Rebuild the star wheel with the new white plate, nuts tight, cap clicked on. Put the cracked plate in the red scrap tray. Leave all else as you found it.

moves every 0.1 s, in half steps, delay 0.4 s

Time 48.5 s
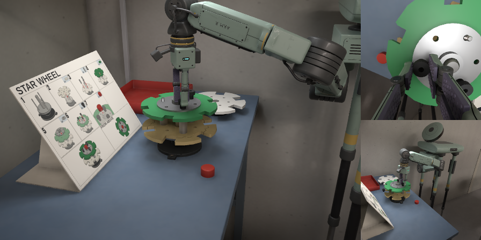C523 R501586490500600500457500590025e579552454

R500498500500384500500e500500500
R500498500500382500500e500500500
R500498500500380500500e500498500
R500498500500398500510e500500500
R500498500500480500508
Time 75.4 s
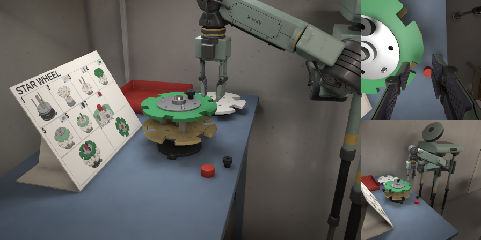C523 R519579491500600500580500440035e589552450

R470530550500608502500e457516518
R481550531500596502500e473528504
R492546513500556500500e487532494
R497534504502522500484
R500516500
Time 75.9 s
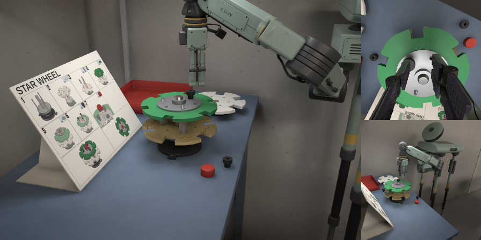C523 R509577508500600500488500401035e572554457

R502506500
hold
hold
hold
hold
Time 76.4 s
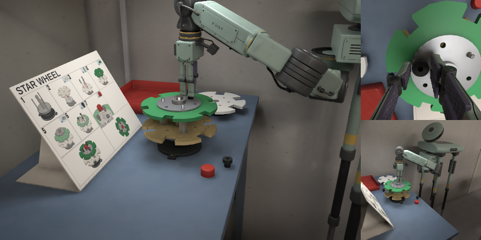C523 R507586511500600500454500411029e571559456

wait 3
R500502498
hold
hold
R500502500500450500490
R500502500500400500500
R500502498500382500500e525456506
R500502498500384498500
